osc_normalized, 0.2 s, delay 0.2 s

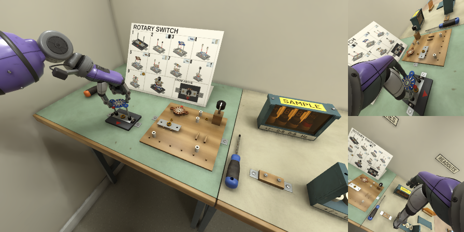R 415 -64 424, 0 0 -100, 100 0 0, 96, tips 15 -12 123, 21 106 124, 4 106 125, -13 107 122. L 481 393 79, 1 -2 -100, -76 65 -2, 27, tips 15 -18 124, 15 -74 125, 7 -45 63, -10 -42 56. Base. Head 25 42. Camera 181 35 394, 67 31 -67, 42 -91 0

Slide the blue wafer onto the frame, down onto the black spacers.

[0.000, 0.000, 0.000, 0.000, 0.000, 0.000, -1.00, 0.000, 0.000, 0.000, 0.000, 0.000, 0.000, 0.000, 0.000, 0.000, 0.000, 0.000, 0.000, 0.000, 0.000, -0.125, 0.000, 0.000, 0.000, 0.76, -0.001, 0.017, 0.003, -0.002, -0.025, 0.006, 0.000, 0.000, 0.000, 0.000, -0.006, 0.000, 0.000, 0.000, 0.000, 0.000, 0.000]
